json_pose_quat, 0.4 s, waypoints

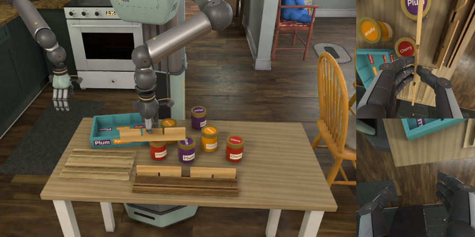R 396 -267 937, 1 0 -100, 97 25 1, 91, tips 0 -55 145, 23 54 146, 0 53 147, -23 54 147. L 513 211 974, -10 -3 -99, 92 37 -11, 0, tips 0 9 144, 23 -9 146, 0 -8 146, -23 -8 146. Base. Camera 1441 691 1703, -78 -31 -55, -36 93 -2
{"right": {"position": [0.396, -0.267, 0.937], "rotation": [0.002, 0.611, 0.792, 0.004], "gripper": 0.091, "thumb": [0.000, -0.055, 0.145], "index": [0.023, 0.054, 0.146], "middle": [0.000, 0.053, 0.147], "ring": [-0.023, 0.054, 0.147]}, "left": {"position": [0.513, 0.211, 0.974], "rotation": [0.032, -0.561, -0.826, 0.042], "gripper": 0.000, "thumb": [0.000, 0.009, 0.144], "index": [0.023, -0.009, 0.146], "middle": [0.000, -0.008, 0.146], "ring": [-0.023, -0.008, 0.146]}, "base": [0.000, 0.000, 0.000]}

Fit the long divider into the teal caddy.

{"right": {"position": [0.396, -0.268, 0.937], "rotation": [0.002, 0.611, 0.792, 0.005], "gripper": 0.092}, "left": {"position": [0.438, 0.086, 0.975], "rotation": [0.033, -0.537, -0.842, 0.046], "thumb": [0.000, -0.022, 0.124], "index": [0.023, 0.008, 0.138], "middle": [0.000, 0.012, 0.136], "ring": [-0.023, 0.010, 0.137]}}
